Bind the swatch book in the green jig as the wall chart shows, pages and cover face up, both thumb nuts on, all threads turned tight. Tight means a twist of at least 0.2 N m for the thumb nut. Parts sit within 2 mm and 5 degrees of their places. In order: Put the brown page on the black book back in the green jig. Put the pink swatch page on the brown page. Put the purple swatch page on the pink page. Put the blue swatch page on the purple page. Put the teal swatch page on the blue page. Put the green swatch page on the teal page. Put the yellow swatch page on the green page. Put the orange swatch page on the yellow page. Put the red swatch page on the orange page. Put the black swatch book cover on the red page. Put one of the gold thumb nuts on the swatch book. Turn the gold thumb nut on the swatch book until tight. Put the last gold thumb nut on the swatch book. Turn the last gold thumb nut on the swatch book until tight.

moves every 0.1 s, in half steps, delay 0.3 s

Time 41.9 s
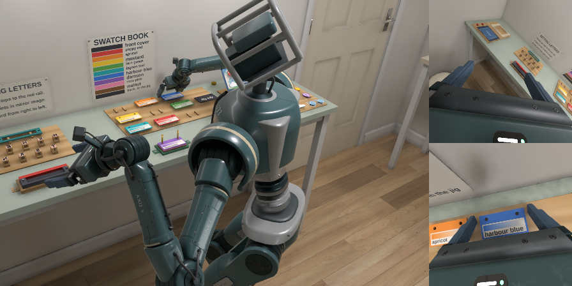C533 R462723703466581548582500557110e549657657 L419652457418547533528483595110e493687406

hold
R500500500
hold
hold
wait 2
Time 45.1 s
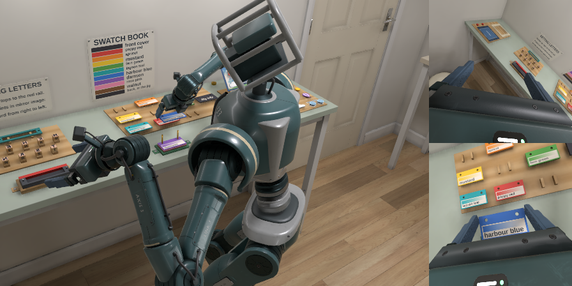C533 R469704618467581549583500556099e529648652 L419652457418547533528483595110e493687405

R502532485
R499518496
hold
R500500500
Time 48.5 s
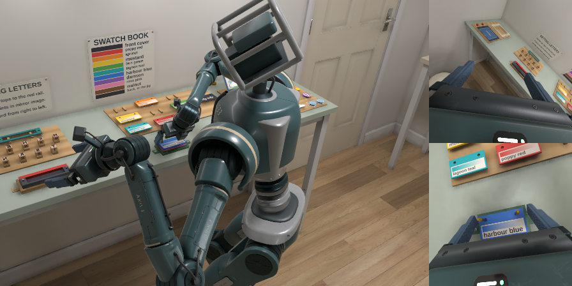C533 R470723603467581549583500555110e513658644 L419652457418547533528483595110e493687406

R498458501e501470502
R491440505
R481430512499500498500
R457446530
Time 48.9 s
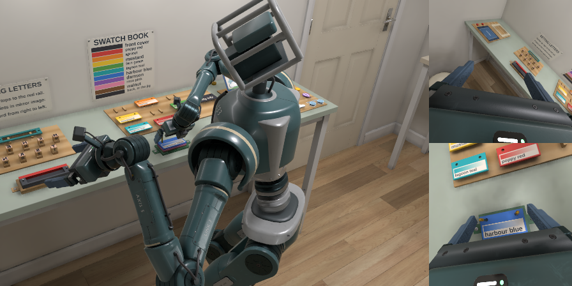C533 R470720603467581549583500556110e513658644 L419652457418547533528483595110e493687406

R433470546497500499500
R421488556497500499500
R419498557497500499500e499494498
R417502556497500499500
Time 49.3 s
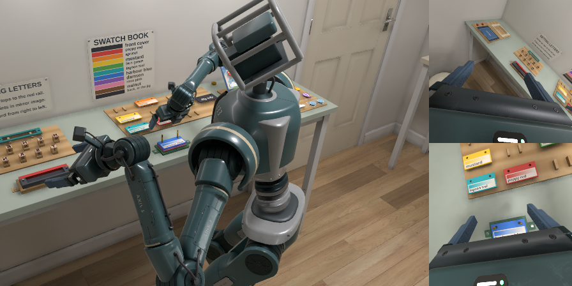C533 R463707608468581548583500556110e516649646 L419652457418547533528483595110e493687406

R421506554
R433520546500498500500
R446534536500498500500
R469542520
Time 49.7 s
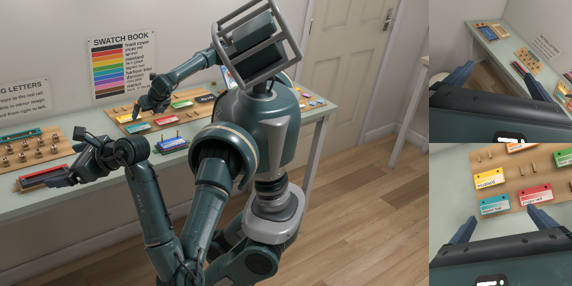C533 R447706619469583547583500555110e516648646 L419652457418547533528483595110e493687406

R487540506
R496524501500500500500
hold
hold
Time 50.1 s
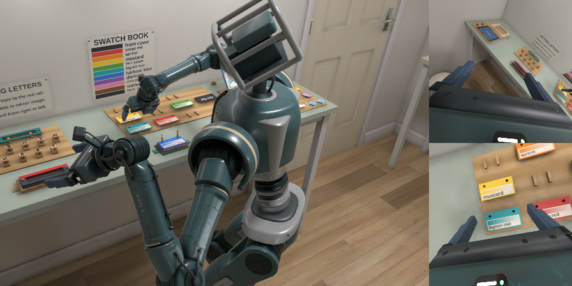C533 R436713627469583546583500556110e513652645 L419652457418547533528483595110e493687406

R498514501
R497528503498498501500
R495532506
R495530506501498502500e500508500
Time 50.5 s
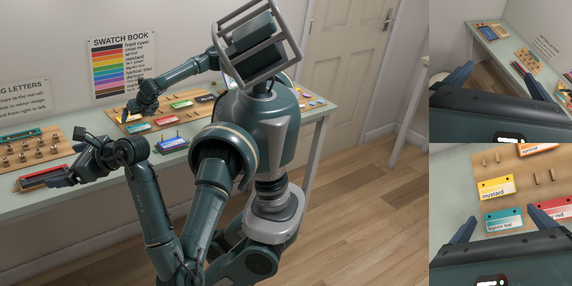C533 R435715627469583546583500556110e513653644 L419652457418547533528483595110e493687406

R497526503
R497516503
R499508503
hold
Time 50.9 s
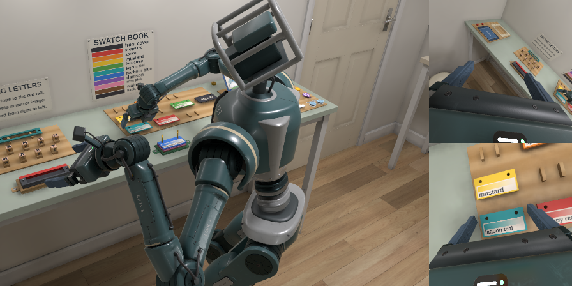C533 R435722628468583545582501557110e512656644 L419652457418547533528483595110e493687406

hold
R500500500500500500476
hold
hold
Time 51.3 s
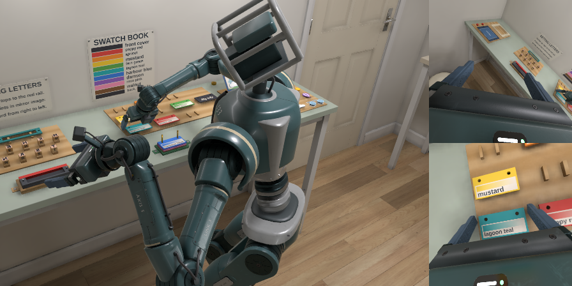C533 R434724629468583545582501557110e512657644 L419652457418547533528483595110e493687406

hold
hold
hold
R500480500
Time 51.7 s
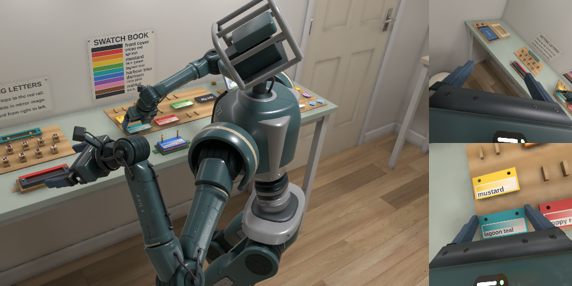C533 R434724629468583545582501557099e512657644 L419652457418547533528483595110e493687406

R502456499
R507434496
R517426488
R541440470e515466508
R567464452
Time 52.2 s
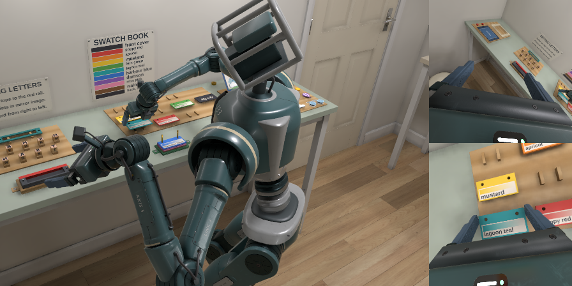C533 R434719629468583545582501557099e513655644 L419652457418547533528483595110e493687406

R581484445499502498500
R583494442
R584500442500502500500
R583504442e497498499
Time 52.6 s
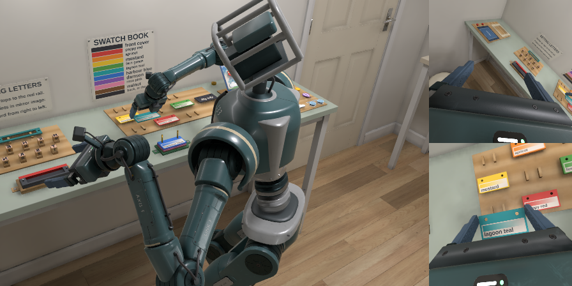C533 R443707622468583545582501557099e517649647 L419652457418547533528483595110e493687406

R570510449e490500495
R556520459e484506490
R536528474e488514495
R517526486
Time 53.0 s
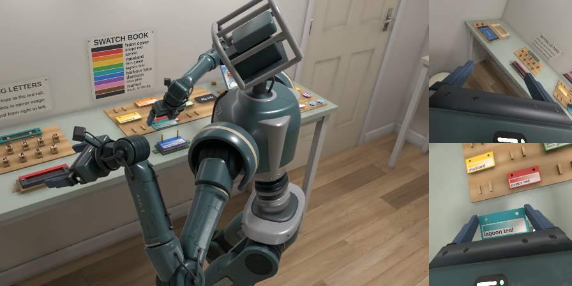C533 R463706608468583545582501557099e518648647 L419652457418547533528483595110e493687406

R506518494
hold
hold
hold
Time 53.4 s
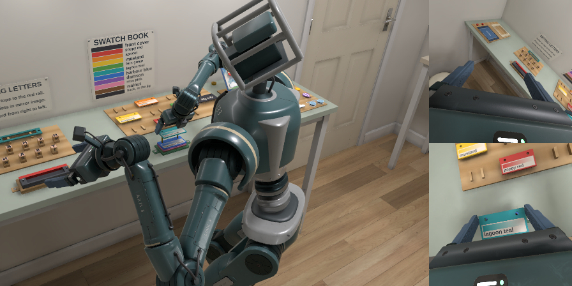C533 R470711603469583546583500556099e515651646 L419652457418547533528483595110e493687406

R498502501
R500504500
R500508500
R500510500
R500510500
R500510500
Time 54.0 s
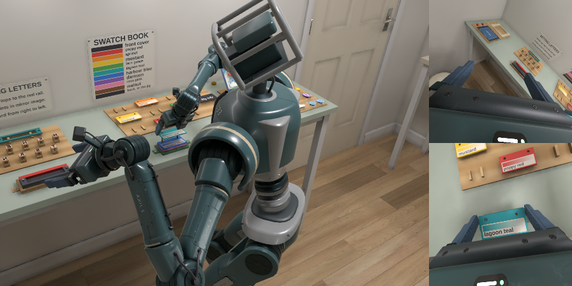C533 R470712603469583545583500556099e515651646 L419652457418547533528483595110e493687406

R500510500
R500510500
R500510500
R502510499
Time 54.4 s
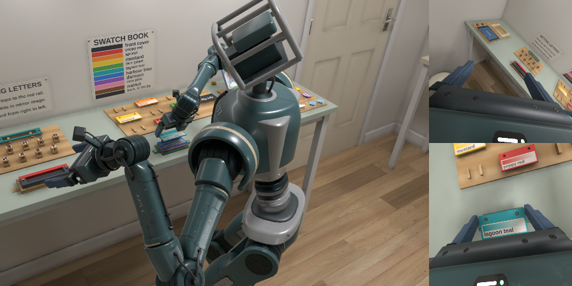C533 R470714603469583545583500556099e515653646 L419652457418547533528483595110e493687406

R500510500
R500510500
R500510500
R500510500
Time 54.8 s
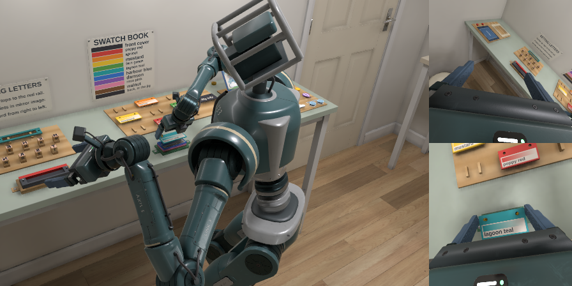C533 R470717603469583545583500556099e515654646 L419652457418547533528483595110e493687406

R500510500
R500510500
R500510500
R500510500
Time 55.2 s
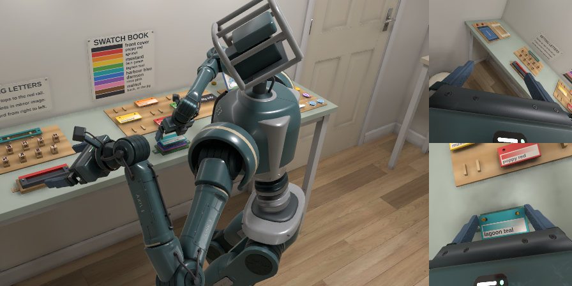C533 R470719603469583546583500556099e515655646 L419652457418547533528483595110e493687406

R500508500
hold
hold
R500502500500500500511
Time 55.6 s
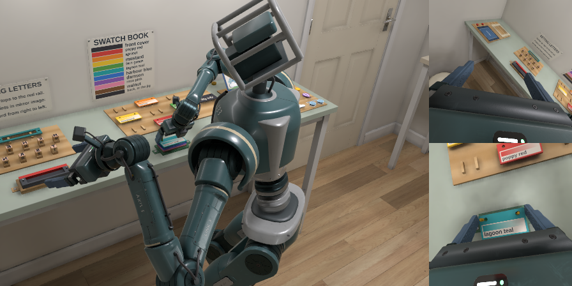C533 R470721603469583546583500556099e514657645 L419652457418547533528483595110e493687406

hold
hold
hold
R499486498
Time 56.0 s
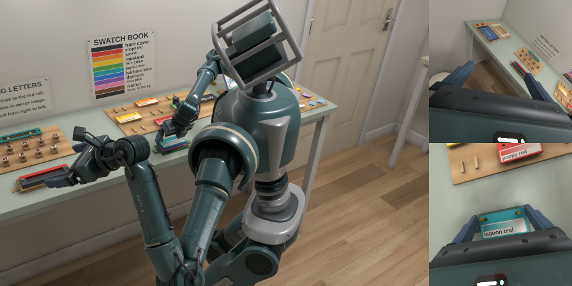C533 R470722603468583546583500556099e514657645 L419652457418547533528483595110e493687406

R500466500
R501446508
R500430519e526456515
R503436543
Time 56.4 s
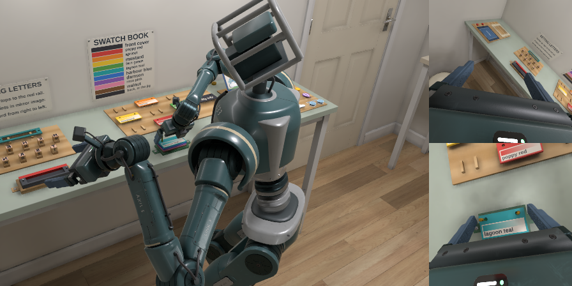C533 R470721603468583546583500556110e514657645 L419652457418547533528483595110e493687406

R505460576
R505482597
R505494603
R506500605
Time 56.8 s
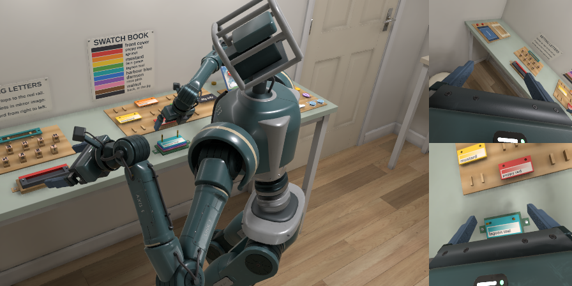C533 R470707607468583545583501556110e521649649 L419652457418547533528483595110e493687406

R506500605502500499500
R506500605e583504510
R505500603e573502504
R507500603500498500500
